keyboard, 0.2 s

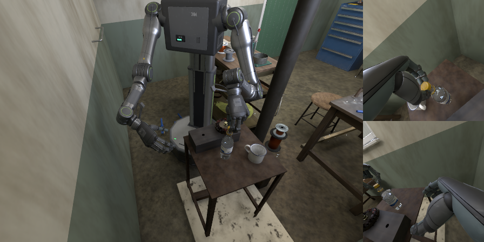R -103 647 592, 73 62 28, 31 6 -95, 100, tips 18 -3 148, 25 115 150, 5 115 149, -15 116 145, -32 113 127. L 218 605 613, 0 100 0, -14 0 99, 22, tips 18 -34 148, 28 -73 149, 8 -74 149, -12 -51 67, -26 -50 60. Camera 1561, -4 67 74, 100 5 0

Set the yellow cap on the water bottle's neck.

L> f7 x15
